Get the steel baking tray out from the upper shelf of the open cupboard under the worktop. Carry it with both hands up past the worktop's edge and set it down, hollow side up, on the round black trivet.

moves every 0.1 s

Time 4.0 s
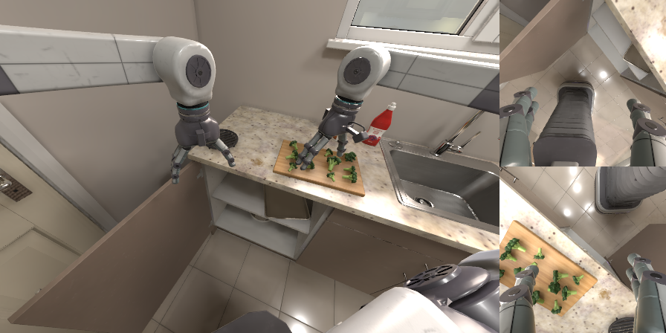C543 R560575345500600500408500461126t500425646i512574647m488574647e631518284 L476576329500600500592500539126t500575645i512426647m488426647e407511265

R500498498 L499499498t500499500i500501500m500501500
R498501498t500506500i500494500m500494500 Lt500494500i500506500m500506500
R496504497500500501500t500512500i500489500m500489500 Lt500488500i500512500m500512500
R492511494500500502500i500489500m500489500 Lt500488500i500512500m500512500
R488518492499500503500t500510499i500490499m500490499 L500498499t500490500i500511500m500511500
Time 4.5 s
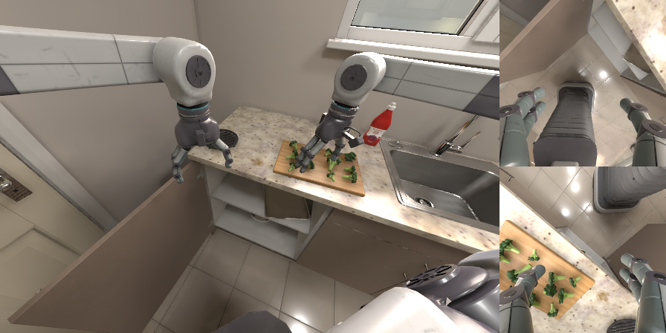C543 R558578344498600500408498461112t500435646i512564647m488564647e632519284 L476576329500600500592500539111t500565646i512437647m488437647e407511265

R483526490498499504500t500507500i500489500m500489500 Lt500493500i500511500m500511500
R478533489498499506500t500506500i500489500m500489500 Lt500495500i500511500m500511500
R476537488498500507500t500505500i500488500m500488500 Lt500495500i500511500m500511500
R475538486499500507500t500506500i500489500m500489500 Lt500494500i500511500m500511500
R474538486500501507500t500507500i500489500m500489500 Lt500493500i500511500m500511500
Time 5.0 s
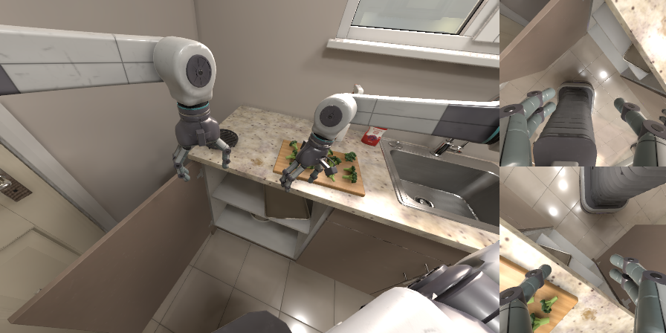C543 R545599338487599496409486461084t500445646i512547647m488547647e631524290 L476575329500600500592500539084t500555646i512454647m488454647e407511265

R474538487501502508500t500508500i500488500m500488500 Lt500492500i500511500m500511500
R477534489503503508500t500509500i500488500m500488500 Lt500491500i500512500m500512500
R481527492504504507500t500509500i500488500m500488500 Lt500491500i500512500m500512500
R486519494504504506500t500509500i500488500m500488500 Lt500491500i500512500m500512500
R491511496503503504500t500509500i500488500m500488500 Lt500492500i500512500m500512500
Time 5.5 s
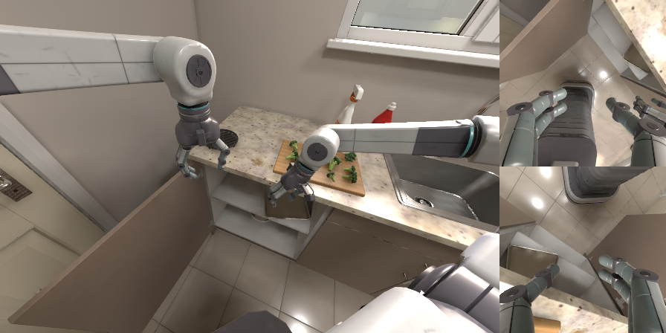C543 R534615334475597502409477466055t500458646i512530647m488530647e629527294 L476575329500600500592500539055t500542646i512470647m488470647e407511265

R495505497502502502500t500510500i500493500m500493500 Lt500490500i500507500m500507500
Rt500512500i500494500m500494500 Lt500488500i500506500m500506500
Rt500512500i500496500m500496500 Lt500488500i500504500m500504500
Rt500512500 Lt500488500
Rt500506498i500493498m500493498 Lt500493498i500507498m500507498
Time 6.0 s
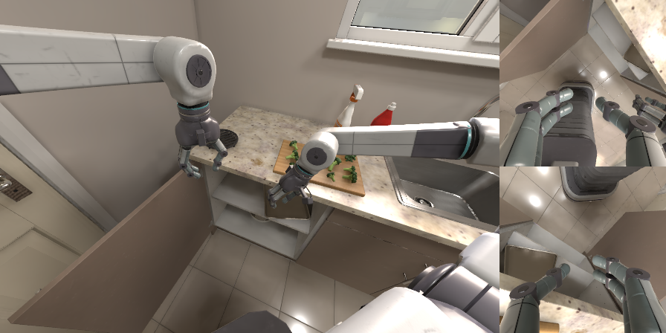C543 R533616334474597503409477466030t500474646i512522647m488522647e629528295 L476575329500600500592500539031t500526646i512478647m488478647e407511265

Rt500502500i500499500m500499500 Lt500497500i500501500m500501500
R500498498t500504499i500498499m500498499 Lt500497500
R500497497t500502501i500502501m500502501 L499498497
Rt500502500 Lt500498500
hold
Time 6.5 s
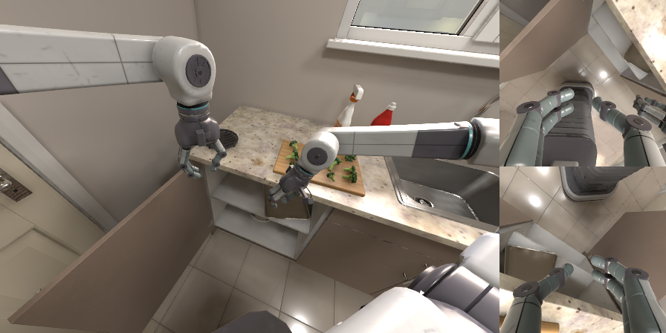C543 R533615334474597503409477466026t500478645i512521647m488521647e629528295 L476575329500600500592500539026t500522646i512479647m488479647e407511265

Ri500501500m500501500 L499498498
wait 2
R498499498500500501500
R495501497499500504500
R490503495498500508500
R485505494497501511500
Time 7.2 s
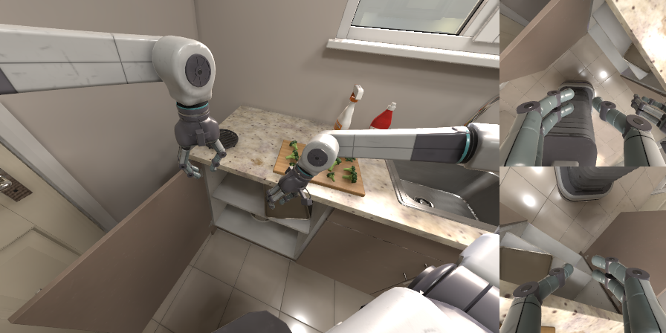C543 R531616333468595502410471467026t500478645i512521647m488521647e630531294 L476575329500600500592500539026t500522646i512479647m488479647e407511265

R481507493495502514500
R478508494495504518500
R477508495495506521500
R477506498495508522500
R480506501496511523500
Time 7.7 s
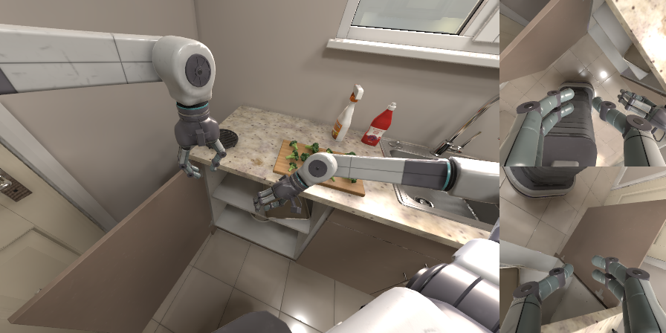C543 R518621331438579498424439479026t500478645i512521647m488521647e635549292 L476575329500600500592500539026t500522646i512479647m488479647e407511265

R484507506497514524500e510546479
R490510510497518523500e509548473
R499513514497521520500e507546468
R508518517497524518500e505544463
R516523517497526514500e503541459
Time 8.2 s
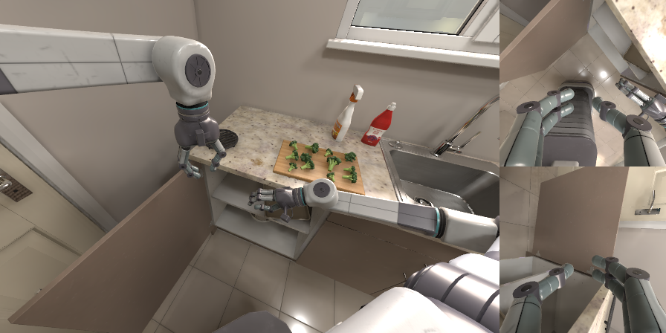C543 R514627339415549521451413505026t500478645i512521647m488521647e639573276 L476575329500600500592500539026t500522646i512479647m488479647e407511265

R524530515497528510500e500538457
R531535512496529507500e498533455
R536538507495527503500
R539540501494526500500
R538540495494524498500e493517461
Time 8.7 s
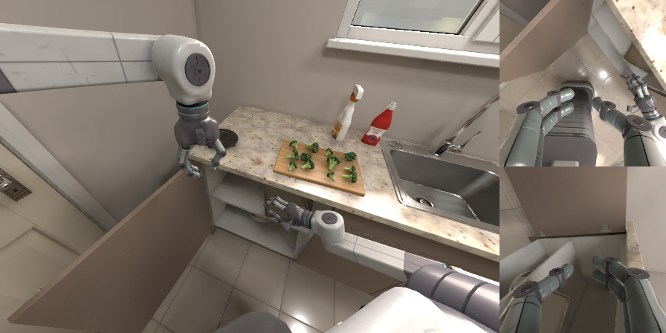C543 R533647346431544557471411534026t500478645i512521647m488521647e638589252 L476575329500600500592500539026t500522646i512479647m488479647e407511265

R536539490493521497500e492514464
R533535487493518496500e493510467
R528529486494514496500
R521521488495511496500
R514514491497507497500
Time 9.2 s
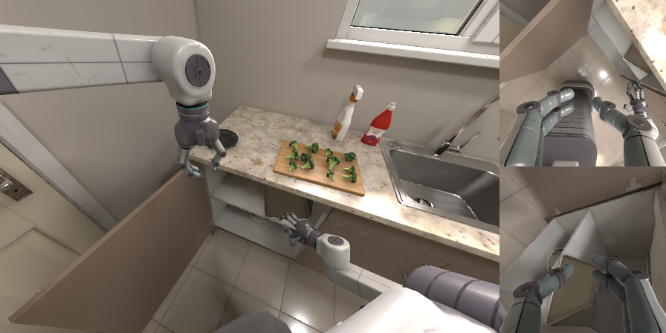C543 R550666341454556569478417552026t500478645i512521647m488521647e634594236 L476575329500600500592500539026t500522646i512479647m488479647e407511266

R506506495499503499500
R502501497
hold
hold
hold
hold
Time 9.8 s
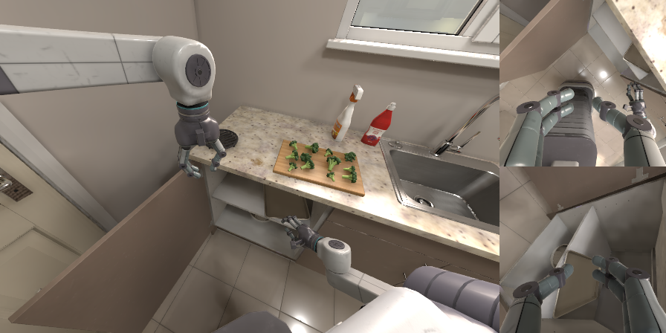C543 R552668339456557570479418553026t500478645i512521647m488521647e634594234 L476575329500600500592500539026t500522646i512479647m488479647e407511265

R500500499e499503500 L499500499
R500506499499500500500e494512494 L499506499e495519507
R500514499e490522489 L499515500e491536513
R499521499e488527488 L498523500499500499500e490544515
R499525499500501499500e486530489 L499527500e490544515
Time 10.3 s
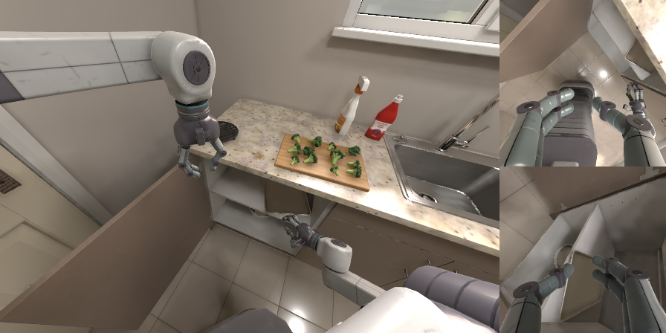C544 R554668335457558569479419555026t500478645i512521647m488521647e631595225 L477576326501600499592500539026t500522646i512479647m488479647e405516266

R499524499e487528490 L500525499e492540514
R500520498e490524493 L500520498e494536512
R500517499e493521495 L500517498e494533511
R500518499e493521496 L500518497e494534512
R500518500e491522495 L500518498e494536513
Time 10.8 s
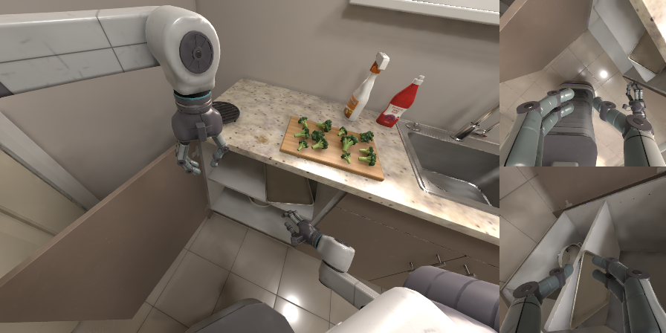C548 R558665326458558570479419555026t500478645i512521647m488521647e629592212 L481573318501600499592500538026t500522646i512479647m488479647e404521265

R499513500e492520495 L499513498e496535513
R499507500501500500500e494515495 L500506497501500501500e497529511
R500499500e496507496 L500498497e500516507
Re498502499
R500498498
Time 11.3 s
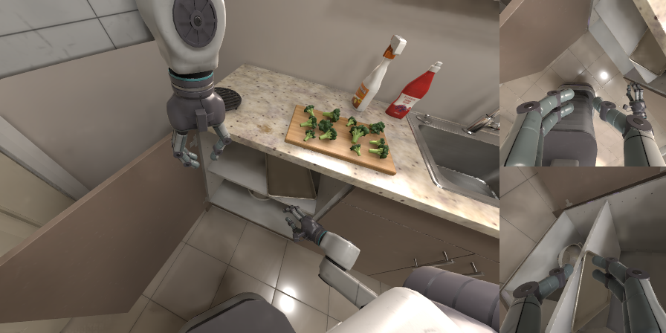C550 R560660322458557570480418554026t500478645i512521647m488521647e628590204 L484567313500600500593500538026t500522646i512479647m488479647e405525265

L500502498
hold
R500501500
R500502501500502499500 L499499499
R501506503499505497500
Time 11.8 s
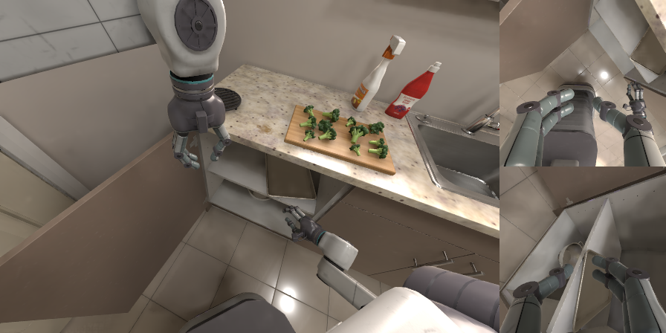C549 R560662323460558571480419555026t500478645i512521647m488521647e626592204 L484568313500600500593500538026t500522646i512479647m488479647e404525265

R503512506498508495500
R505517509498511494500
R506522513497515491500
R507524516494517490500
R510522520491518491500
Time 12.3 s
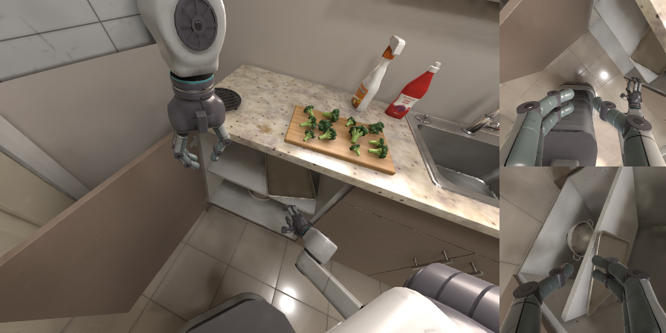C549 R564673330488568573484426566026t500478645i512521647m488521647e611608203 L484568313500600500593500538026t500522646i512479647m488479647e405525266

R515517524488516492500
R520511528484513495500
R524504530481510498500
R525498529480508500500
R524493528479506502500
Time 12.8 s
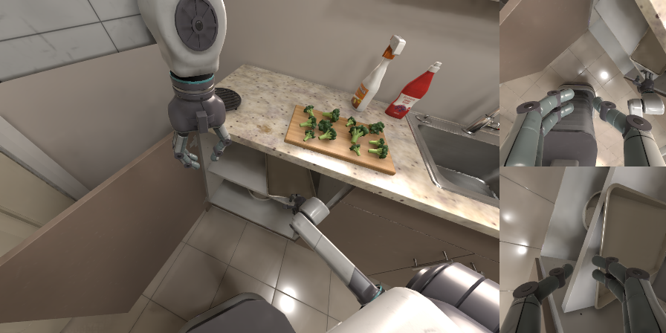C549 R577678345505588548496452588026t500478645i512521647m488521647e612618227 L484568313500600500593500538026t500522646i512479647m488479647e405525265

R525490528478504503500
R523491525480503504500
R520491522483503503500
R514493517487503502500
R510494511491502502500
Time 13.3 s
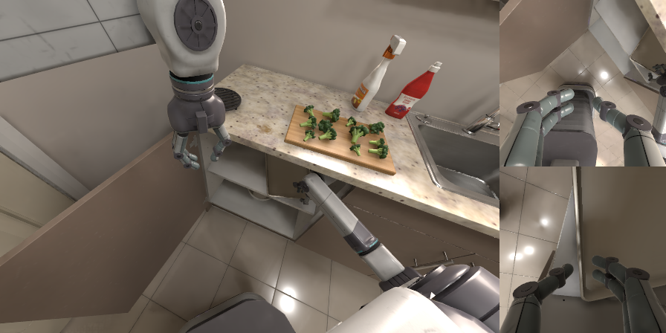C549 R587675357501598518504482598026t500478645i512521647m488521647e615616253 L484568313500600500593500538026t500522646i512479647m488479647e404525265

R505496505495501501500
hold
hold
R500499499500500500500
R500499499
R500500499
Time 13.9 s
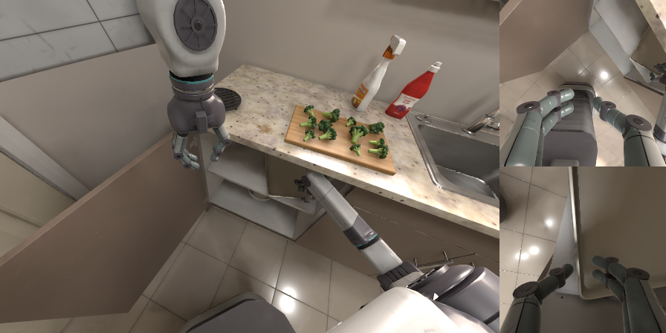C549 R588675358500599515504485599026t500478645i512521647m488521647e614616256 L484568313500600500593500538026t500522646i512479647m488479647e404525265

R500502498
R500506498
R500512499
R499515499
R499513498
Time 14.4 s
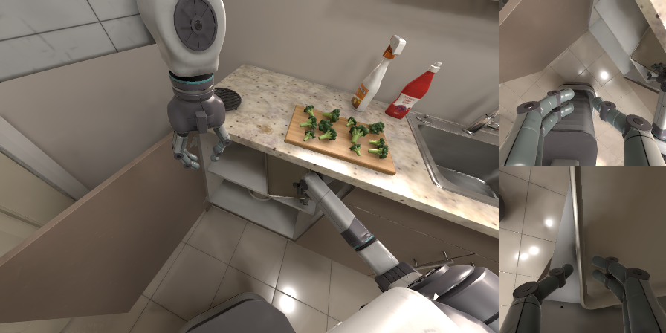C549 R588681357500599515505485599026t500478645i512521647m488521647e613617256 L484568313500600500593500538026t500522646i512479647m488479647e404525265

R500508499
R500506499
R500504499
hold
hold
Rt500499501
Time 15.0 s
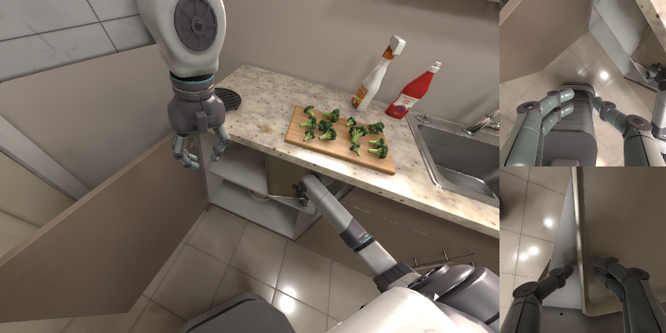C549 R588683358500599515504485599026t500478645i512521647m488521647e613617256 L484568313500600500593500538026t500522646i512479647m488479647e404525265

hold
Rt500503501i500496500m500496500
Rt500504501i500495500m500495500
Ri500495500m500495500
Rt500505500i500495500m500495500
Rt500505500i500495500m500495500
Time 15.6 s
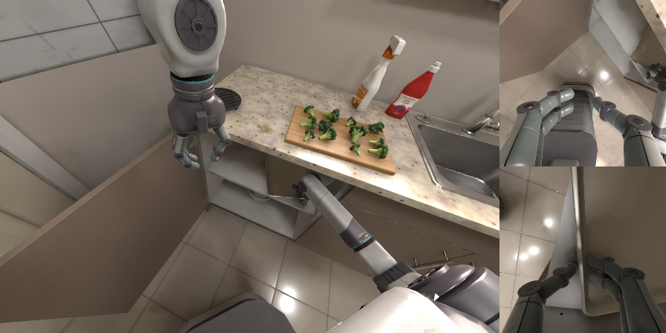C549 R589683358500599515504485599015t500484645i512516647m488516647e613617256 L484568313500600500593500538026t500522646i512479647m488479647e405525265

Rt500505500i500495500m500495500
Rt500504500i500495500m500495500
Rt500499500i500495500m500495500
Ri500495500m500495500
Ri500495500m500494500
Ri500494500m500494500
Rt500503499i500497499m500497499
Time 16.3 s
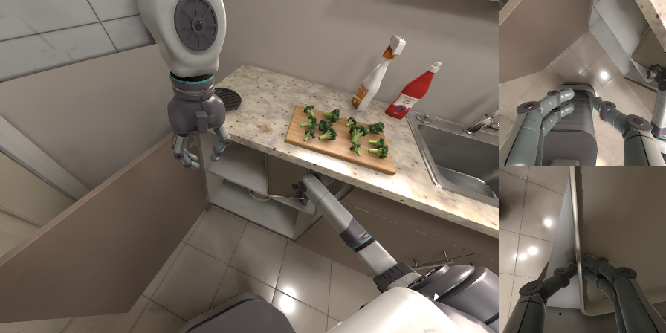C549 R589683358500599516504484599008t500484646i512508647m488508648e613617256 L484568313500600500593500538026t500522646i512479647m488479647e404525265

R499501498t500513495i500492496m500492496
Rt500522490i500486492m500486492
R499500497t500525488i500483491m500483491 L500500499501500500500
R497497497499501500500 L500503499502499499500
R493495495499502500500t500523488i500483492m500483492 L499508498503497499500
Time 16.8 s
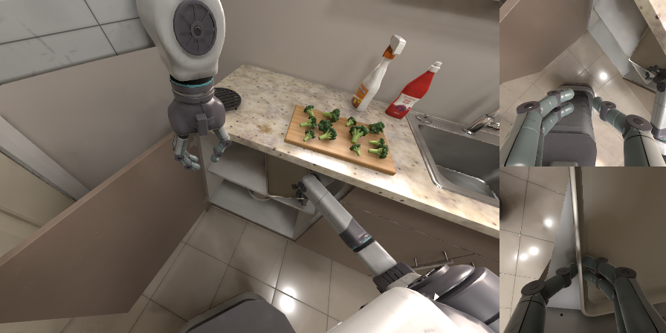C550 R588683357501599515506485599004t500486645i512507646m488507646e612617255 L484569313501600502592499539026t500522646i512479647m488479647e404525265

R485495493500503500500e497503500 L499514498506494498500
R478496490500505500500 L500520498509492497500
R469496486500507500500 L501527498511490497500
R464495483500508500500 L501530498512489497500
R461496482499508501500 L501532499513489496500
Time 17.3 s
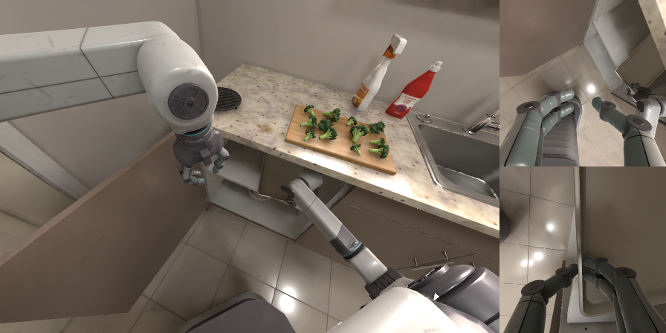C550 R575682351502599515516485598004t500487645i512508646m488507646e608621252 L484581313503598518585488552026t500522646i512479647m488479647e398530262

R461497482499508501500 L501532499513489496500
R462497482499509500500 L501532499513488496500
R463497483499508500500i500481491 L502532498513488496500
R462496483499508500500 L501534498513488496500
R463496483499508500500 L501534500513489495500e500511502
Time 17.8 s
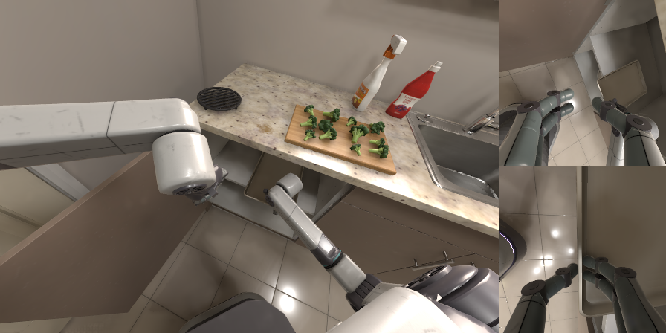C550 R552681342504599513533486593004t500486645i512508646m488507646e596627250 L485602314504589544569465564026t500522646i512479647m488479647e394535261

R462497483499508500500 L502539501513489494500
R463497483500508500500 L501542503512489494500
R464496483500508501500 L501546505511490493500
R463496483499508501500 L501549508510492492500
R464497484499508500500e475504500 L501548510508496491500e501534500
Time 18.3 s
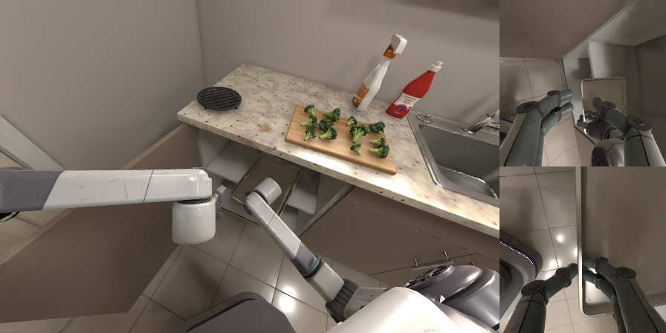C550 R532681333505599512548487587004t500486645i512508646m488507646e583632247 L487627318506578562551444566026t500522646i512479647m488479647e396549264

R463497483499508500500e475504500 L500549512505498491500e498533496
R463496483499508500500 L499548515503501490500e496533493
R465497484499507501500 L498547517501504489500e495531491
R467497485499507501500 L497547520499507489500e496526491
R474497487499505500500 L497545521497509489500e500520495
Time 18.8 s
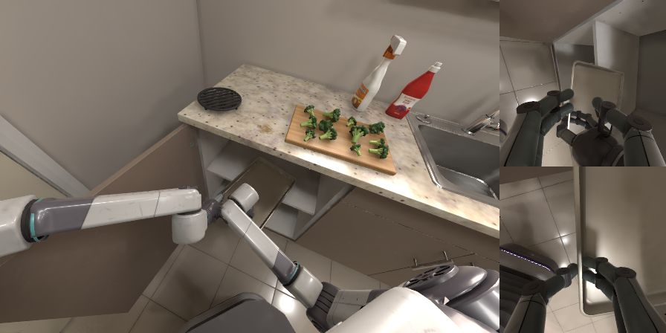C549 R513680325506599510560488580004t500486645i512508646m488507646e570634245 L487654328525574562543434562026t500522646i512479647m488479647e395566261

R482497491499503500500 L497545522496510489500e506515500
R490498494499502501500 L498542521497510489500e512510506
R497497498 L499534517498508491500e518502512
L498527514498507493500
R500497499500500500500 L499515511499504495500
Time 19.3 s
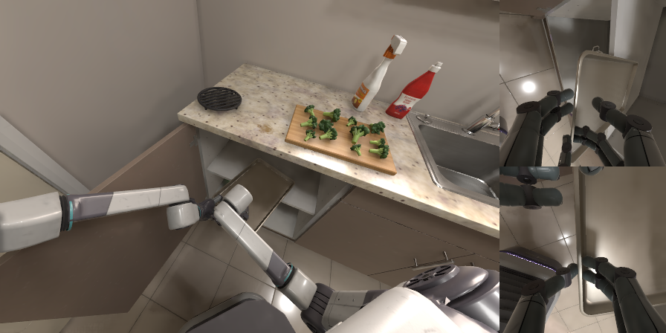C550 R509680323506599509562489578004t500486645i512508646m488507646e566634245 L487673336545572553541431560026t500522646i512479647m488479647e402569264

L498507507500502497500
R500498499
hold
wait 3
L501499499
hold
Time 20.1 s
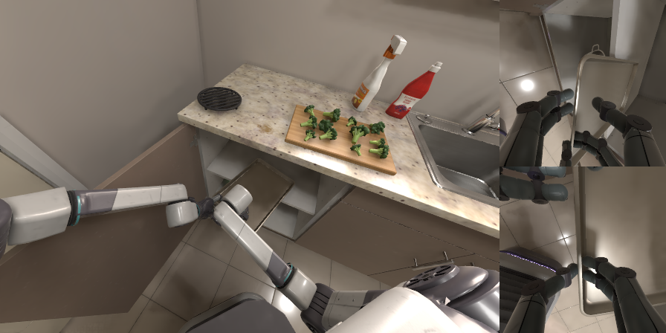C550 R509680323507599509562489578004t500486645i512507646m488507646e566634245 L487676338547571552540430559026t500522646i512479647m488479647e406568267

hold
hold
L502501499501501500500
L504505499501502500500
L505510500
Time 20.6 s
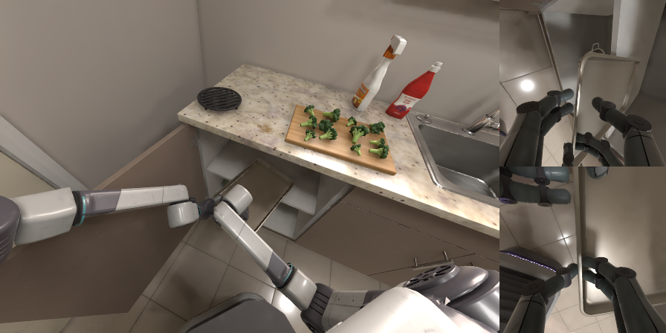C550 R509680323507599509562489578004t500486645i512507646m488507646e566634245 L488678339548571552541430558026t500522646i512479647m488479647e407568267

L505513502500501500500t500497500i500503500m500503500
L504512501t500495500i500506500m500506500
L503507501t500495500
Lt500497499i500502499m500502499
L500500499t500491497i500507498m500507498
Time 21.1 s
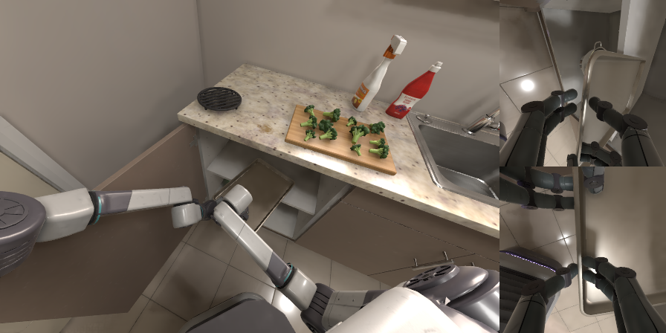C550 R509680323507599509562489578004t500486645i512507646m488507646e566634245 L489683340549571551542430558016t500517645i512484646m488484646e413571269

Lt500496500i500504500m500504500
Lt500497501
Lt500498502i500503501m500503501
Lt500496500i500504500m500504500
Rt500523487m500484492 Lt500495500i500505500m500505500
Lt500499500i500505500m500501500
Lt500496498i500503498m500504498
Lt500487493i500509495m500511495
Lt500478488i500516492m500517492
